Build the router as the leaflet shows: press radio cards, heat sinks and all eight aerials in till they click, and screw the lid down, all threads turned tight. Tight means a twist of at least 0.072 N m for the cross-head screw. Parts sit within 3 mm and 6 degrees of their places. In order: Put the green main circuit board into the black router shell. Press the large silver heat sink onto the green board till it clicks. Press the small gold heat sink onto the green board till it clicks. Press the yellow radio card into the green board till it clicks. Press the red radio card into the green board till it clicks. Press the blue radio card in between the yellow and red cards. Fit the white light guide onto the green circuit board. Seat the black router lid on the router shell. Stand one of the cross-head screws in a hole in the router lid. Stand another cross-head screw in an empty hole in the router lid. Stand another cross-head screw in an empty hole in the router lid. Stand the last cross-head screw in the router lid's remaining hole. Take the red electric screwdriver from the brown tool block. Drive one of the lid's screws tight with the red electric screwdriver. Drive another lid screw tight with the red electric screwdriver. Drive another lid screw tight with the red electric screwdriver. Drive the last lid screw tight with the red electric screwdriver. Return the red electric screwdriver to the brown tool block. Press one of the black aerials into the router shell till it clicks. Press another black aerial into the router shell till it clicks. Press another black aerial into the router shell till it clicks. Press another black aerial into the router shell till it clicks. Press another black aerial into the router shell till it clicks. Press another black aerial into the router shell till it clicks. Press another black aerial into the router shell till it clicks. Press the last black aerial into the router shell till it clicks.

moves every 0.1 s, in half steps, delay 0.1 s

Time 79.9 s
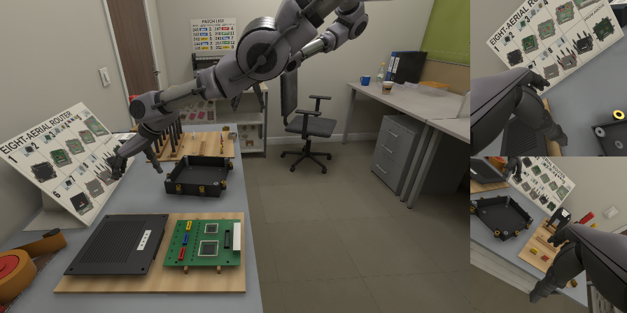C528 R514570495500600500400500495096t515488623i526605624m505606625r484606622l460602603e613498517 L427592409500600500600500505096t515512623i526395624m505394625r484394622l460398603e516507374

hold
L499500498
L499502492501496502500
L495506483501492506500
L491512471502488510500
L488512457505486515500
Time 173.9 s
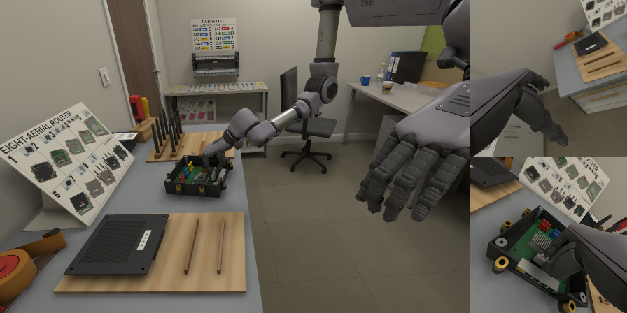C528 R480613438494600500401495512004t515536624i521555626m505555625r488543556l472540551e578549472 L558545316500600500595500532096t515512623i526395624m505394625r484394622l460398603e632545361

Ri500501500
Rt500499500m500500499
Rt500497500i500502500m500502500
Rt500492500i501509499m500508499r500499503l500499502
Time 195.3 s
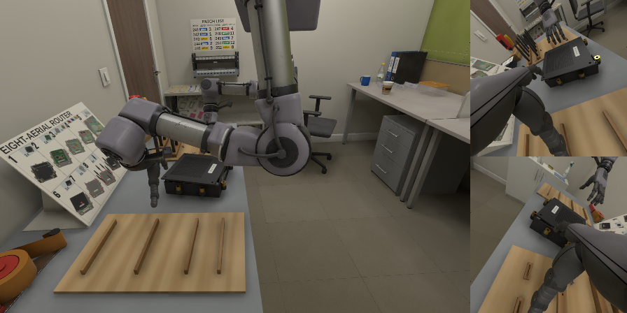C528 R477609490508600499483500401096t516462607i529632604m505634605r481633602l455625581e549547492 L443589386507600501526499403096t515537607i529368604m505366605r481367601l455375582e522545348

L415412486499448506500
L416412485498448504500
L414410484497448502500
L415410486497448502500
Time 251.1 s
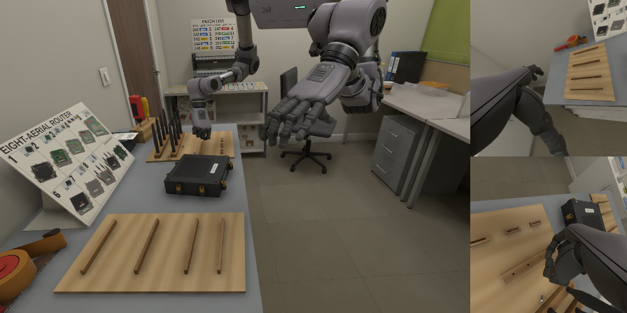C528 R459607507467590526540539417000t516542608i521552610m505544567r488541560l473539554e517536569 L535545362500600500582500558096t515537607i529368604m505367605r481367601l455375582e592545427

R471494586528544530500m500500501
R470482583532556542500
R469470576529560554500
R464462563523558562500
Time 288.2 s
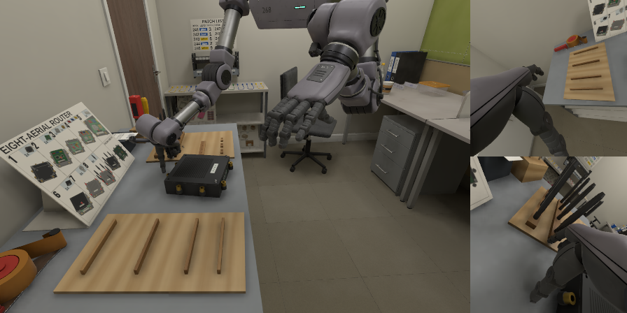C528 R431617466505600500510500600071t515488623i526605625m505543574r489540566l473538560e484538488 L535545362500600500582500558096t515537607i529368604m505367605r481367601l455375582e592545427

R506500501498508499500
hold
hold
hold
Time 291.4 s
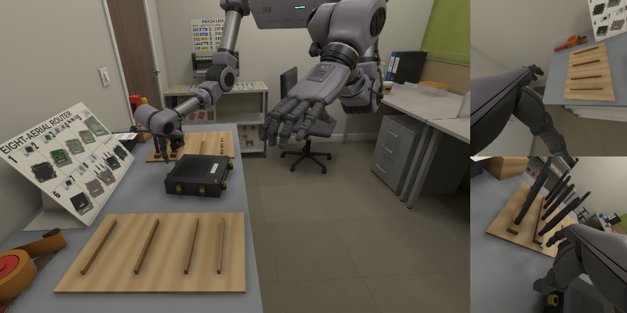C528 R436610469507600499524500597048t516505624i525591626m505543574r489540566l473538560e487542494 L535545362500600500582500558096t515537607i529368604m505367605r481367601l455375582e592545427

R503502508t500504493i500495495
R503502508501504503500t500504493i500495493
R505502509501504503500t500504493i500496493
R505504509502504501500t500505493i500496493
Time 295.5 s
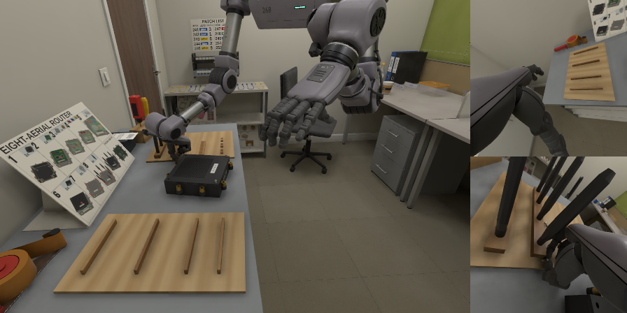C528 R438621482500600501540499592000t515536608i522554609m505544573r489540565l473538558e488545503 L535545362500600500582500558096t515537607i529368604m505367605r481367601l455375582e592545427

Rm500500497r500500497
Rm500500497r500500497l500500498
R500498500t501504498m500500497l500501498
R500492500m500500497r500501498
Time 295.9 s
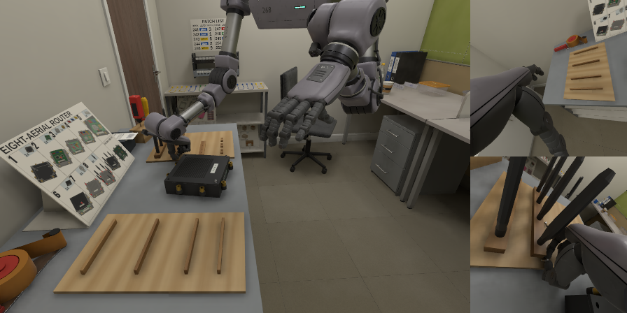C528 R438621482500600501540500592000t515537609i521554610m505544569r489540561l473538556e488545503 L535545362500600500582500558096t515537607i529368604m505367605r481367601l455375582e592545427

R502484496
R502488481499492497500
R502496460500482496500
R491496435501466492500
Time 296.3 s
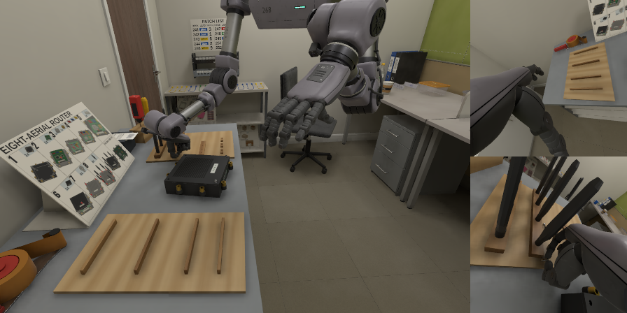C528 R438619479501600500536499593000t515537608i521554610m505544566r488541559l473538554e489544499 L535546362500600500582500558096t515537607i529368604m505367605r481367601l455375582e592545427

R479488419501448487500
R460474426505432485500
R449466443507420484500
R441458459510412482500
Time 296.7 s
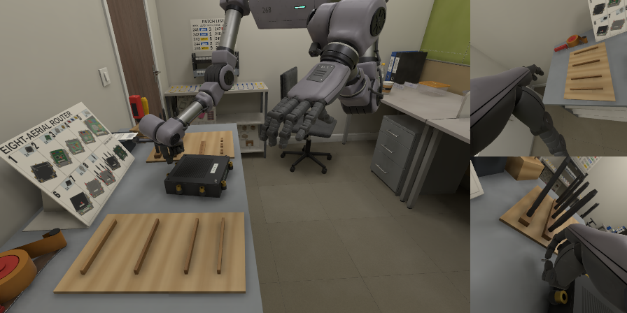C528 R432615464511599506492495600000t515537608i521554610m505544566r488541559l473538554e484537485 L535545362500600500582500558096t515537607i529368604m505367605r481367601l455375582e592545427

R444454473513412486500
R445450485516412489500
R450450494519412491500
R454450500520410494500
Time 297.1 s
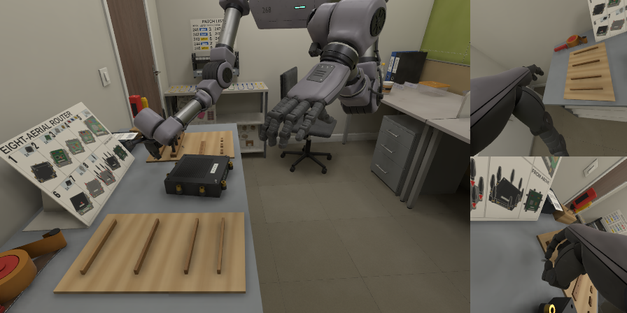C528 R420604459512596525431490572000t515537608i521554610m505544566r488541559l473539554e487538486 L535545362500600500582500558096t515537607i529368604m505367605r481367601l455375582e592545427

R461450505519412497500
R465448511521410503500
R470448513519412506500
R479448517518410510500
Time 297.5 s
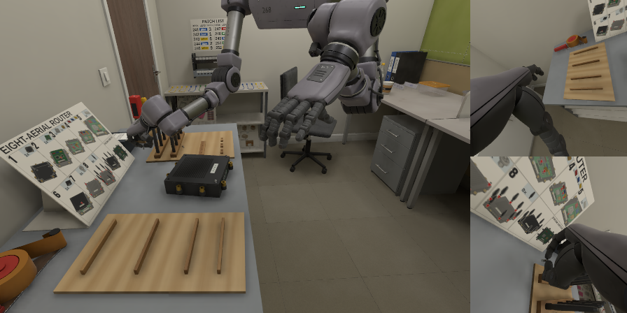C528 R410592460490591541402485510000t515537608i521554610m505544566r488541559l473539554e496545499 L535545362500600500582500558096t515537607i529368604m505367605r481367601l455375582e592545427

R487450520516412514500
R495452522515410515500
R501452522512412518500
R513454525506410520500
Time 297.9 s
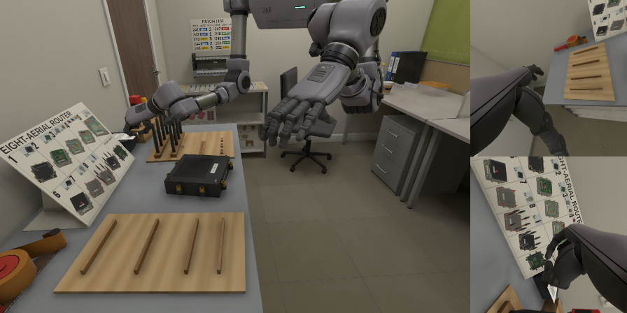C528 R407581463455583534419479445000t515537608i521554610m505544566r488541559l473539554e506549520 L535545362500600500582500558096t515537607i529368604m505367605r481367601l455375582e592545427

R524460526505412519500
R536466522502414520500
R547470518497416521500
R560482513493426516500
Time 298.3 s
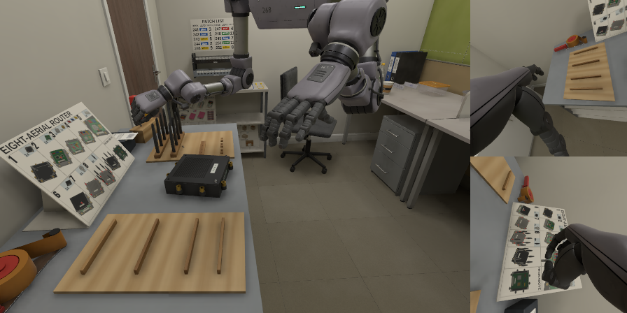C528 R412573466431573499474474407000t515537608i521554610m505544566r488541559l473539554e507546550 L535545362500600500582500558096t515537607i529368604m505367605r481367601l455375582e592545427

R567496507493436512500
R571510503493444510500
R575522498492450508500
R577534494492460503500
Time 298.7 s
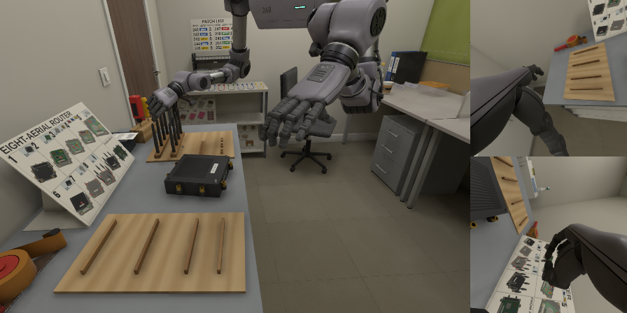C528 R426573466432564465521470407000t515537608i521554610m505544566r488541559l473539554e505538568 L535545362500600500582500558096t515537607i529368604m505367605r481367601l455375582e592545427

R575544493493466501500
R569560491495472502500
R563574491496476500500
R552582490496482498500
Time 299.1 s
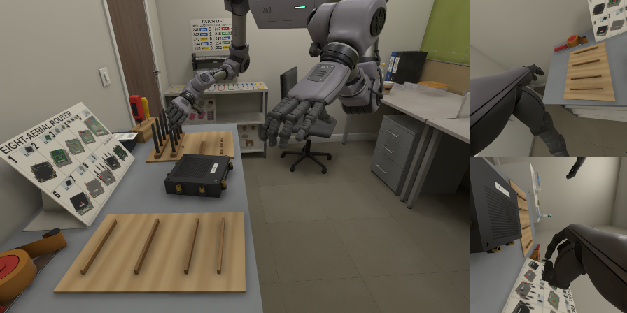C528 R441584464439560448542468415000t515537608i521554610m505544566r488541559l473539554e505536571 L535546362500600500582500558096t515537607i529368604m505367605r481367601l455375582e592545427

R536584492498486499500
R519568495
R509548500497496497500
R504526502499496497500
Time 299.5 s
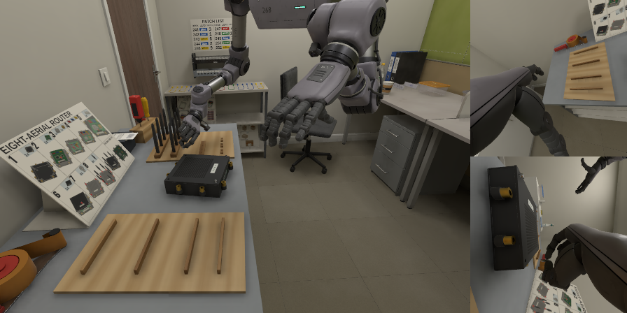C528 R448601462443559443548467419000t515537608i521554610m505544566r488541559l473539554e503539566 L535545362500600500582500558096t515537607i529368604m505367605r481367601l455375582e592545427

hold
hold
R502500501
hold
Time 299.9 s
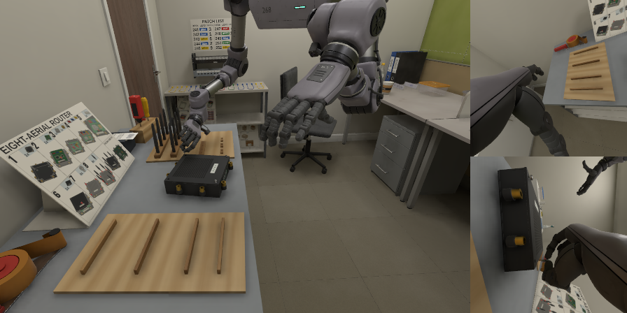C528 R448603462444559442549467419000t515537608i521554610m505544566r488541559l473539554e503539566 L535545362500600500582500558096t515537607i529368604m505367605r481367601l455375582e592545427

hold
R502506501497504497500
R502510501494506493500
R500510500
R497508501
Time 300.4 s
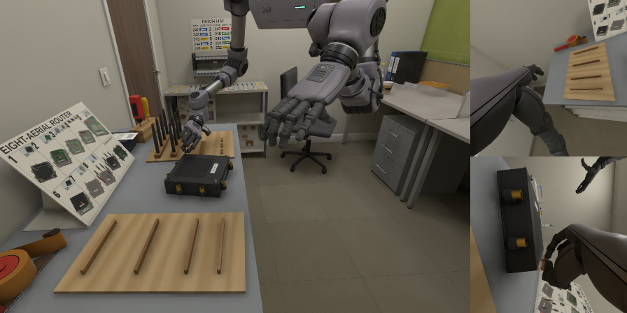C528 R448604463444559442546464419000t515537608i521554610m505544566r488541559l473539554e502539566 L535545362500600500582500558096t515537607i529368604m505367605r481367601l455375582e592545427

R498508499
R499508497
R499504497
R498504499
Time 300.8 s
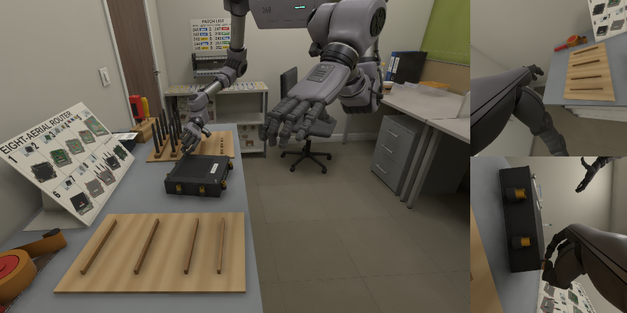C528 R448606462444559442546464419000t515537608i521554610m505544566r488541559l473539554e501539565 L535545362500600500582500558096t515537607i529368604m505367605r481367601l455375582e592545427

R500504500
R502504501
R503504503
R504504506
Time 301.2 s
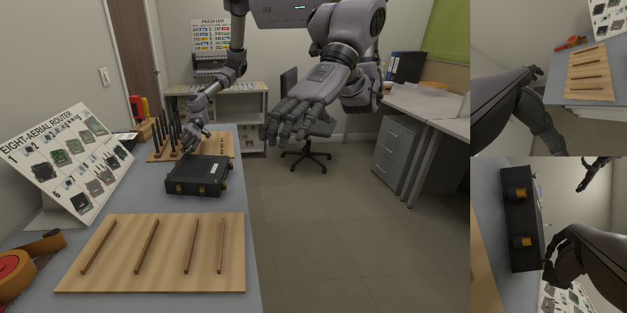C528 R448606462445559442546463419000t515537608i521554610m505544566r488541559l473539554e501539564 L535545362500600500582500558096t515537607i529368604m505367605r481367601l455375582e592545427

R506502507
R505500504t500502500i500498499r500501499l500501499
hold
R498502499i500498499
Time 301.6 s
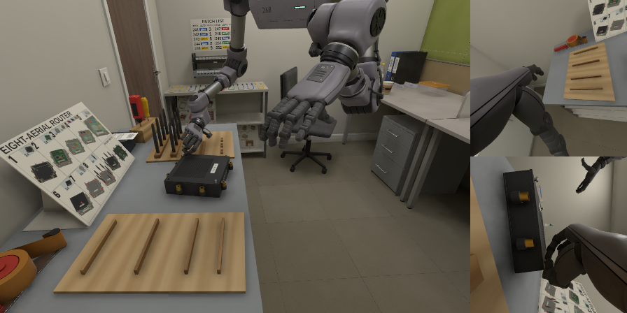C528 R449607464445559442546464419000t516540607i521551609m505544566r488542559l473539554e502539565 L535545362500600500582500558096t515537607i529368604m505367605r481367601l455375582e592545427

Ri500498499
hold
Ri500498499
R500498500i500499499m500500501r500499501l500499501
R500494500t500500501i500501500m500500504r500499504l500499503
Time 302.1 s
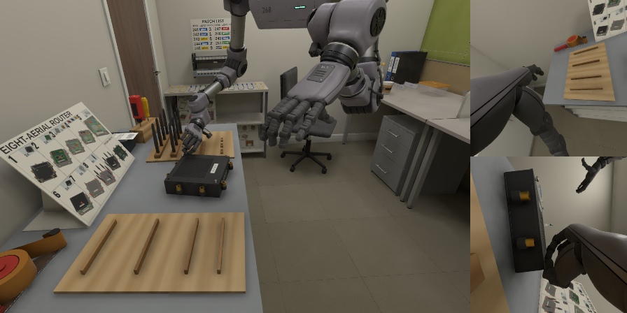C528 R449607463445559442546464419000t516540607i521551609m505544566r488542559l473539554e501539565 L535545362500600500582500558096t515537607i529368604m505367605r481367601l455375582e592545427

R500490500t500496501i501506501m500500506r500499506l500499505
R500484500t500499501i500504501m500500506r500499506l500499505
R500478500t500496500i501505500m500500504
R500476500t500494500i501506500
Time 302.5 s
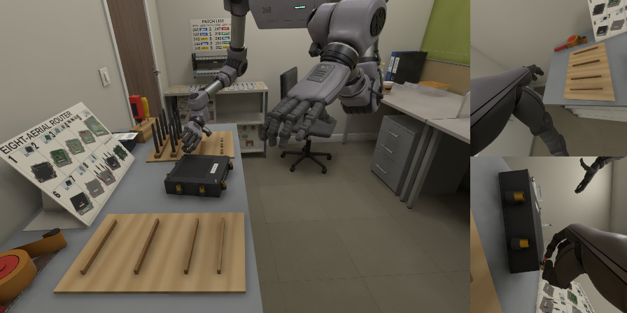C528 R449604463445559442546464419000t516538608i522556610m505543573r489540565l473538559e502538567 L535545362500600500582500558096t515537607i529368604m505367605r481367601l455375582e592545427

R500476500m500500501
R500478500
R500486500
hold
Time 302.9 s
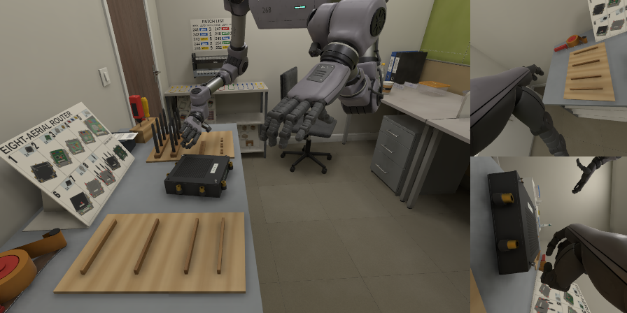C528 R449599464445560442546464419005t516532608i522561610m505543574r489540566l473538559e503537569 L535545362500600500582500558096t515537607i529368604m505367605r481367601l455375582e592545427

hold
R499502497503498497500t500501500i500499500
R495504496507498494500
R490512489514496489500
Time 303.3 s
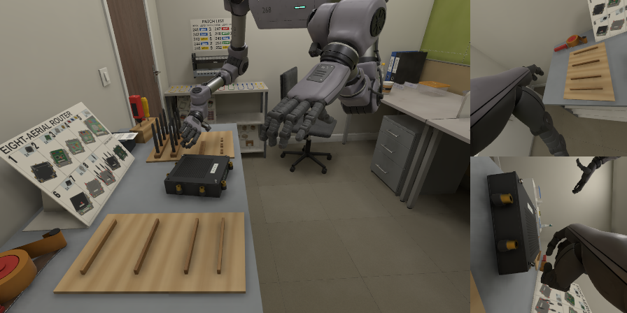C528 R448600463446562443546465419004t516533608i522560610m505543574r489540566l473538559e503538568 L535545362500600500582500558096t515537607i529368604m505367605r481367601l455375582e592545427

R487522485523492482500
R484522482535488476500
R486518483544484469500
R490502487551484463500
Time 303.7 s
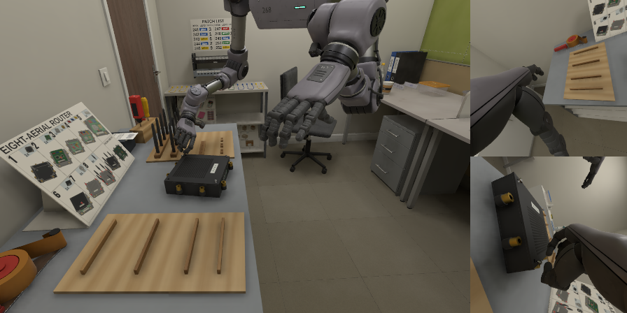C528 R446605460464582456549476416004t516533608i522560610m505543574r489540566l473538559e501543557 L535545362500600500582500558096t515537607i529368604m505367605r481367601l455375582e592545427

R494484493554484460500
R498472499553484464500
R501468503546486470500
R504474502536488477500
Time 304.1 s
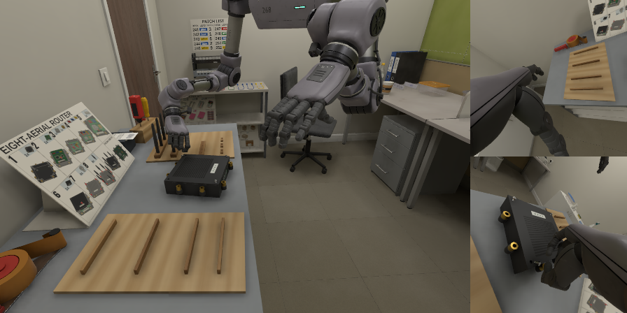C528 R447601461492599488555495416004t516533608i522560610m505543574r489540566l473538559e491546542 L535545362500600500582500558096t515537607i529368604m505367605r481367601l455375582e592545427

R502484501525492483500
R502492501513496490500
R500498500
hold
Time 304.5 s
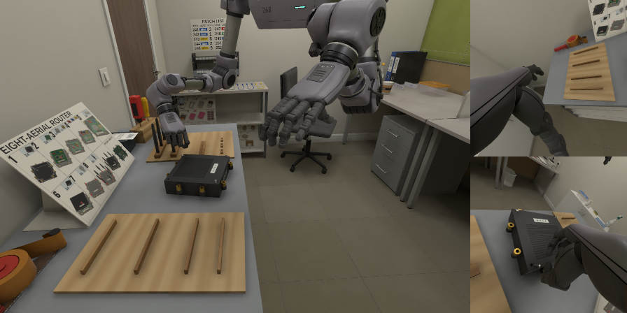C528 R447598461500600500557500418004t516533608i522560610m505543574r489540566l473538559e487547536 L535545362500600500582500558096t515537607i529368604m505367605r481367601l455375582e592545427

hold
R500520496500496500500
R499538493501492498500
R500538491501492498500
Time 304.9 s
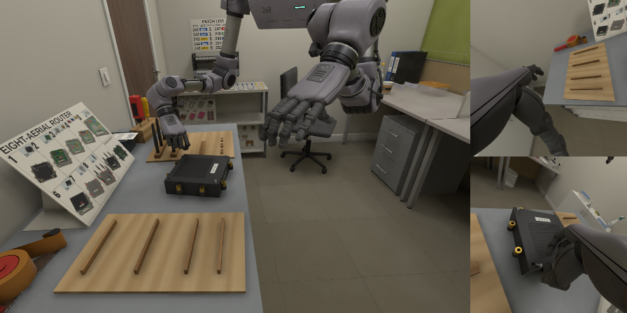C528 R447603460501600500560500420004t516533608i522560610m505543574r489540566l473538559e487547533 L535545362500600500582500558096t515537607i529368604m505367605r481367601l455375582e592545427

R498532495500494500500
R499526497
R500518500
R500508500
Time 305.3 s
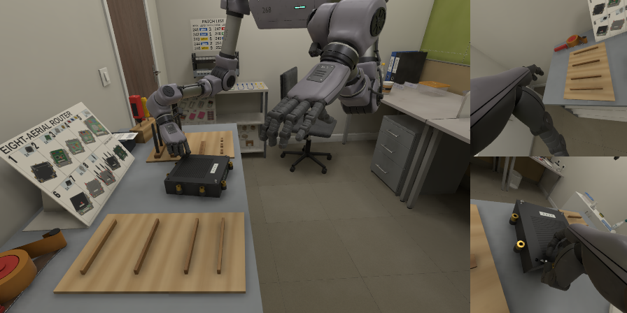C528 R447609460501600500562500422004t516533608i522560610m505543574r489540566l473538559e487547530 L535545362500600500582500558096t515537607i529368604m505367605r481367601l455375582e592545427

Rt500501500i500498500
Rt500504500i500495500
R500500500
Rt500504500i500495500
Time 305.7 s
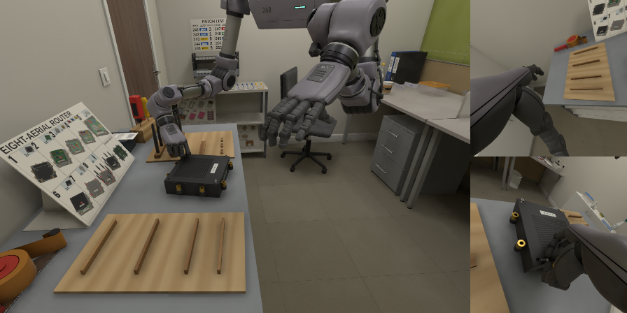C528 R447609460501600500562500421000t516536608i522556610m505543574r489540566l473538559e487547530 L535545362500600500582500558096t515537607i529368604m505367605r481367601l455375582e592545427

Rt500503500i500495500
Rt500500499i500499499
Rt501502498i500498497m500500497r500500498l500500498
Ri500498498r500500497
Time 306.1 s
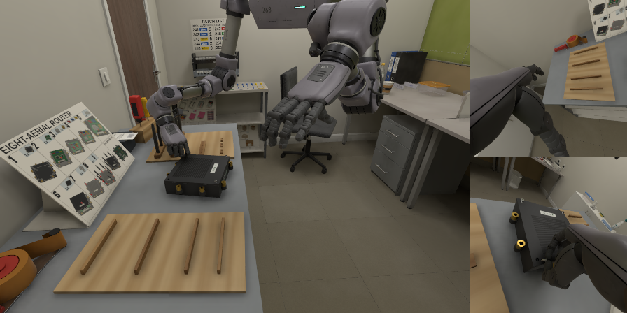C528 R447609460501600500562500421000t515536608i522555609m505543574r489540565l473538559e487547530 L535545362500600500582500558096t515537607i529368604m505367605r481367601l455375582e592545427

Rt501504499i500496499m500500497l500500497
Rm500500497r500500497
Rm500500497r500500497l500500498
R500498500m500500497l500500498
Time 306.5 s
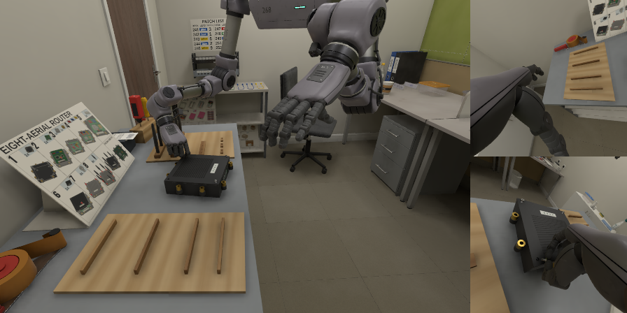C528 R447609460501600500562500421000t515537608i521554610m505544569r489540561l473538556e487547530 L535545362500600500582500558096t515537607i529368604m505367605r481367601l455375582e592545427

R500492500m500500497r500501498
R500484500499500502500
R501484503487502510500r500501499l500501499
R504490506475506517500
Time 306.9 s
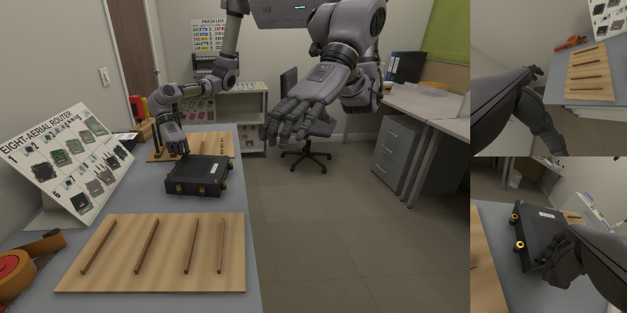C528 R446606459497600496561499421000t515537609i521554610m505544566r488541559l473538554e488547533 L535545361500600500582500558096t515537607i529368604m505367605r481367601l455375582e592545427

R509496510459510530500
R509496508445514541500
R510496507439514545500
R507492503438514547500
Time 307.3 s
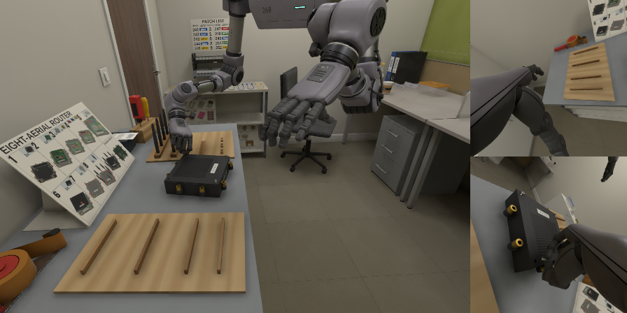C528 R447605460469587462556485419000t515537609i521553610m505544566r488541559l473539554e500544553 L535545362500600500582500558096t515537607i529368604m505367605r481367601l455375582e592545427

R507488510444514543500
R506488516456512535500
R505492519470510524500
R503498514480506515500
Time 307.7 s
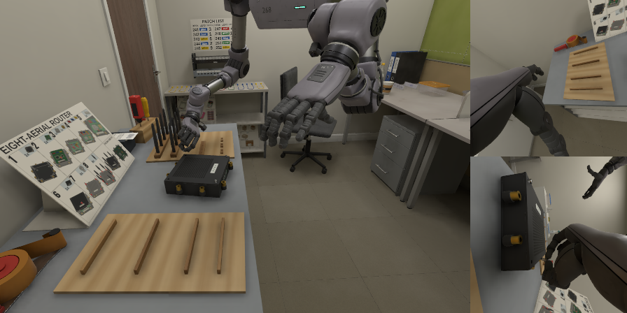C528 R448601462445560442555473421000t515537609i521553610m505544566r488541559l473539554e503539565 L535545362500600500582500558096t515537607i529368604m505367605r481367601l455375582e592545427

R501506507490502509500
R501512503
R500508500497500501500
hold
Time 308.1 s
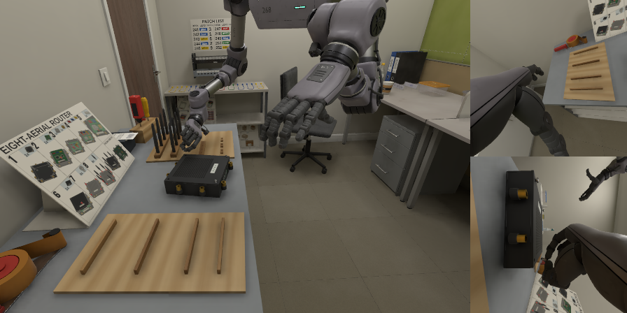C528 R448603463442554440555471421000t515537609i521553610m505544566r488541559l473539554e502538567 L535545362500600500582500558096t515537607i529368604m505367605r481367601l455375582e592545427

hold
hold
R501506498504492511500
R503510499509486519500
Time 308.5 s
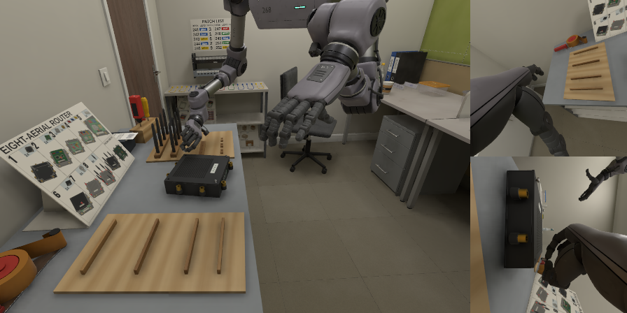C528 R448603463442553439557474423000t515537609i521553610m505544566r488541559l473539554e501538566 L535545362500600500582500558096t515537607i529368604m505367605r481367601l455375582e592545427

R503510499507492514500
R500510500
hold
hold
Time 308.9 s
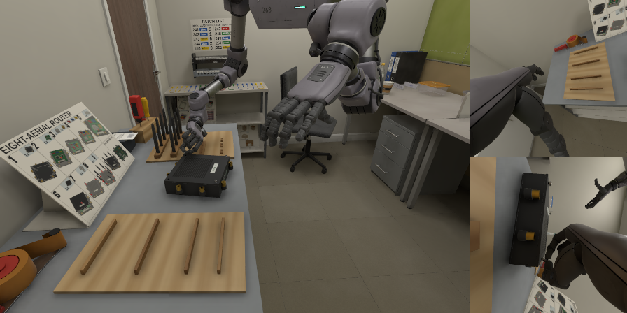C528 R448605463441551438562480424000t515537609i521553610m505544566r488541559l473539554e502539565 L535545362500600500582500558096t515537607i529368604m505367605r481367601l455375582e592545427

R500500500
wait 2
R500502500
hold
R500504500
R499504497
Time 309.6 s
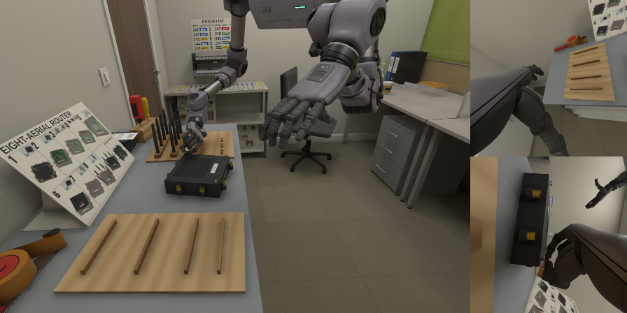C528 R448605463441551438562480424000t515537609i521553610m505544566r488541559l473539554e502539565 L535545362500600500582500558096t515537607i529368604m505367605r481367601l455375582e592545427

R499504497
hold
R499502502
R499502502
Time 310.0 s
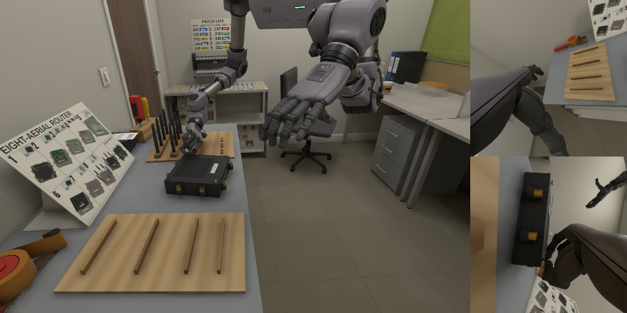C528 R448606462441551438562480424000t515537609i521553610m505544566r488541559l473539554e502540564 L535545362500600500582500558096t515537607i529368604m505367605r481367601l455375582e592545427

hold
hold
R504502502
R505504504
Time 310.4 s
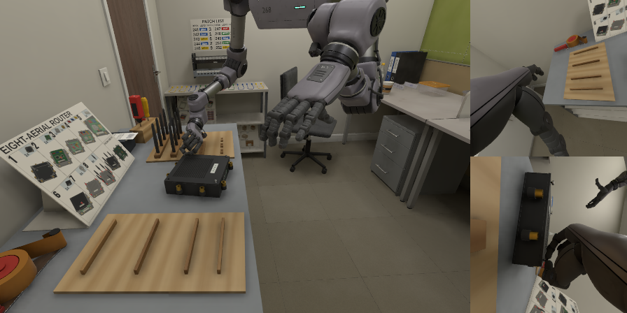C528 R448606463441551438562480424000t515537609i521553610m505544566r488541559l473539554e502540564 L535545362500600500582500558096t515537607i529368604m505367605r481367601l455375582e592545427

R506504507
R506502507
hold
R502502501
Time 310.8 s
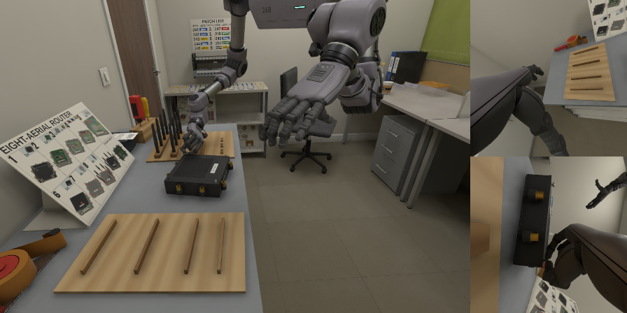C528 R449607464440551438562480424000t514537609i521554610m505544566r488541559l473539554e502539565 L535545362500600500582500558096t515537607i529368604m505367605r481367601l455375582e592545427

hold
hold
R500500500
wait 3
Rt502503499i500498499
Rt500501500i500499500
Rt500499500i500501500
hold
Rt500498500i500502500
Rt500498500i500502500
Rt500495500i500506500m500500502r500500501l500500501
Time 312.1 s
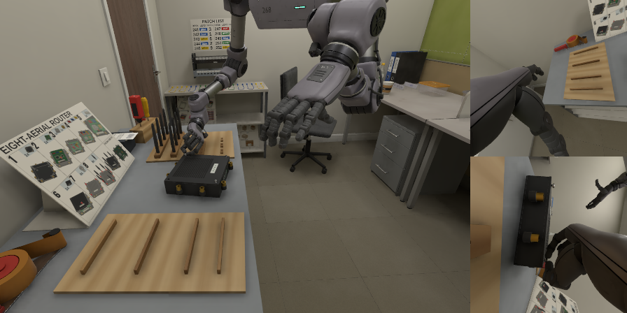C528 R449607464441551438562480424000t514535609i522556610m505544566r488541559l473539554e502539565 L535545362500600500582500558096t515537607i529368604m505367605r481367601l455375582e592545427

Rt501496500m500500505r500499504l500499503
Rt501498500m500500506r500499505l500499504
Rt501500500m500500505r500499505l500499504
R500494500t501499500i500501500m500500503
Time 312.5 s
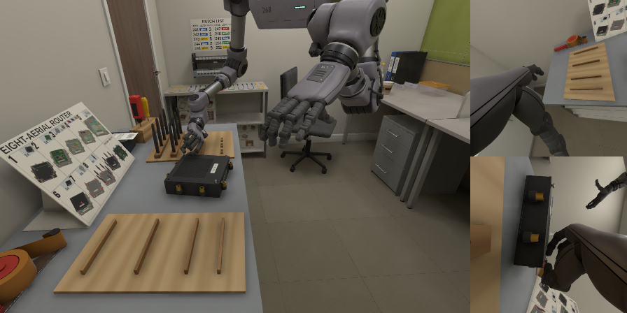C528 R449607464441551438562480424005t515532608i522561610m505543572r489540564l473538558e502539565 L535545362500600500582500558096t515537607i529368604m505367605r481367601l455375582e592545427

R500478500500502500500i500501499r500500502
R498466504502506496500i500502499m500500501l500500501
R494460508504514495500t500498500i500503500
R489456510505520493500
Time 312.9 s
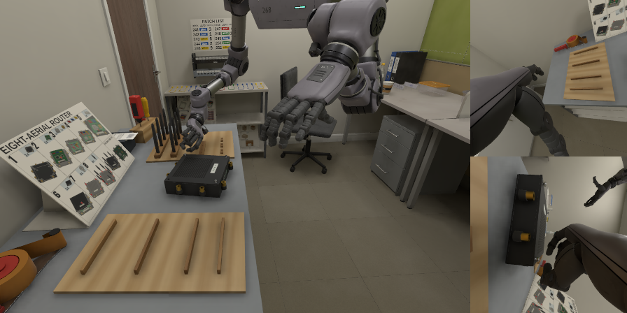C528 R448600465439554442557480421008t516531608i522563609m505543574r489540566l473537559e505538568 L535545362500600500582500558096t515537607i529368604m505367605r481367601l455375582e592545427

R486454511506526492500
R482456516508530492500t500499500
R481458518507532490500
R482458521507536490500
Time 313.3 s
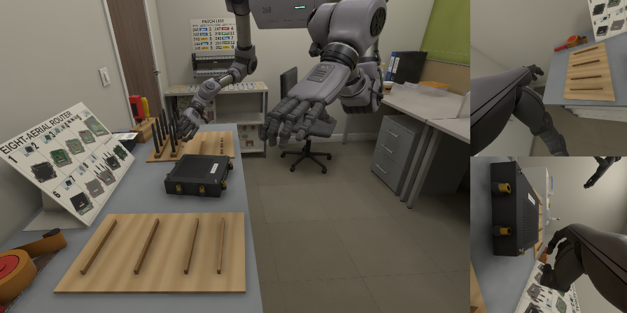C528 R444591469433561458538480410010t515529608i522564610m505543574r489540566l473537560e517537567 L535545362500600500582500558096t515537607i529368604m505367605r481367601l455375582e592545427

R483460523507540488500
R484462526506544485500
R483464530505548483500
R486466533504554480500
